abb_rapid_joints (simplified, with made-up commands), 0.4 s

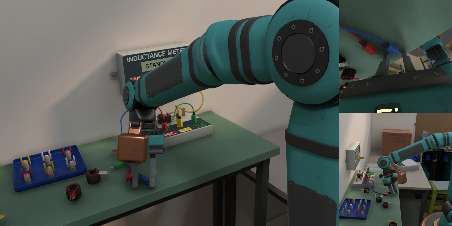R joints 7 -1 116 14 86 -148, 546 -7 17, -31 28 -91, -68 -73 1, 34. Camera -65 363 488, 74 -56 -37, -63 -78 -6
MoveAbsJ [7.4,-0.5,115.7,14.1,85.6,-148.2], v10, fine, tool0;
g_MoveTo 34.1;

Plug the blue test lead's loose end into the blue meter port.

MoveAbsJ [8.8,3.9,112.5,14.4,93.5,-156.4], v50, fine, tool0;
